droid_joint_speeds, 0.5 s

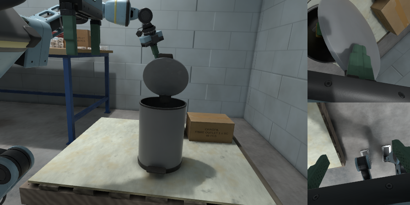R joints 147 -6 -64 88 99 -115 98, 467 88 737, 0 0 -100, 0 -100 0, 110. L joints 34 121 1 71 114 -66 -67, 578 693 715, 30 24 -92, 74 54 39, 0. Torso joints 8. Camera 676 -361 737, -10 96 -25, 99 11 4

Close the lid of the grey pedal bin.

[0.00, 0.00, 0.00, 0.00, 0.00, 0.00, 0.00, 0.00, 0.34, 0.09, -0.17, 0.24, -0.01, -0.10, 0.12, 0.57, 0.001]
